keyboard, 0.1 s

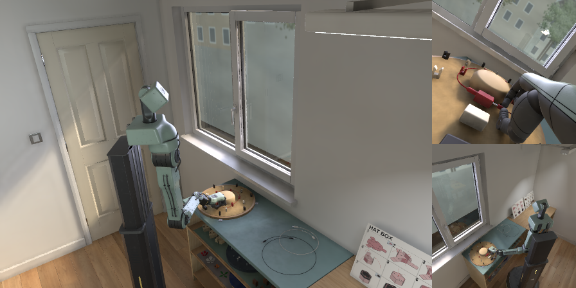R -49 1353 1955, 29 92 28, 80 -39 45, 0, tips 23 44 128, 25 66 131, 8 54 76, -13 51 68. Base. Camera 1381, -3 41 91, 100 6 0

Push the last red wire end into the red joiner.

> a1 w2
